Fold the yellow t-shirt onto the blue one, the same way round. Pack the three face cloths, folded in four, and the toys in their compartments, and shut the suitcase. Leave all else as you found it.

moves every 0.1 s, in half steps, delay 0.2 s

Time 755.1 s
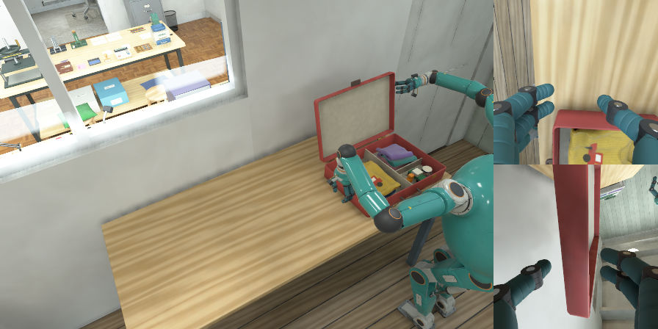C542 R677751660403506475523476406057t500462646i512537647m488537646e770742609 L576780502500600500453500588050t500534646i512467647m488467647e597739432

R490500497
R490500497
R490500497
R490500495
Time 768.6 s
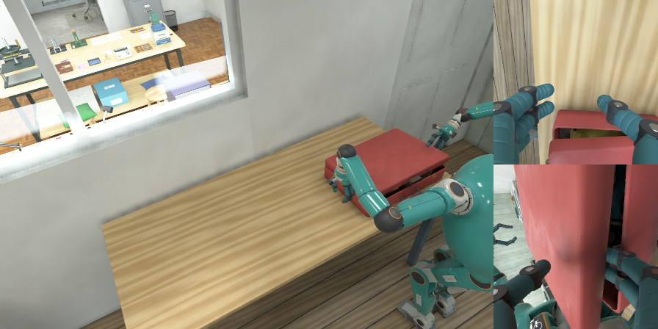C542 R708798585426550455548586518058t500462645i512537647m488537647e818741590 L575780502500600500453500588050t500534646i512467647m488467647e597738432

R502506500i500499499
R502504500500500502500
R502504500
R504504500
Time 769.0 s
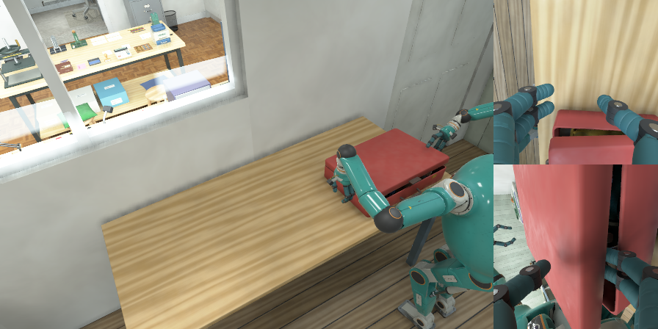C542 R708799585426550456548586518058t500462645i512537647m488537647e818741590 L575780502500600500453500588050t500534646i512467647m488467647e597738432

R502506500502500500500i500498500
R502506502
R502504502
R502504500
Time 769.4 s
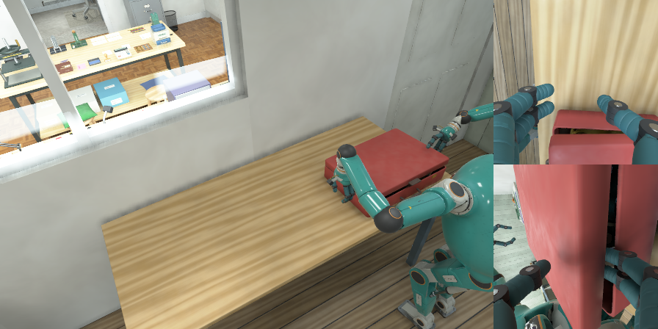C542 R709800585425550456547586519058t500462645i512537646m488537647e819742590 L576780502500600500453500588050t500534646i512467647m488467647e597738432

R502504500502500500500
hold
hold
hold
